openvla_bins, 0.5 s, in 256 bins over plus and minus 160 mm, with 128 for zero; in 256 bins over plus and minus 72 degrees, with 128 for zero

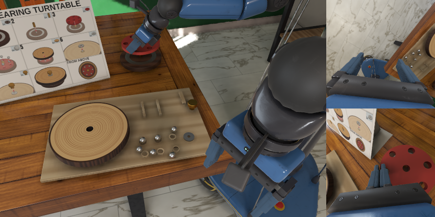R -112 -216 884, -59 39 70, 35 -66 66, 6. L 118 121 406, -12 69 71, -62 -61 49, 94. Base. Camera 584, -1 -71 -70

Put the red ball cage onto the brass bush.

120 124 161 128 132 132 0 128 128 128 128 128 128 255 128 128 128
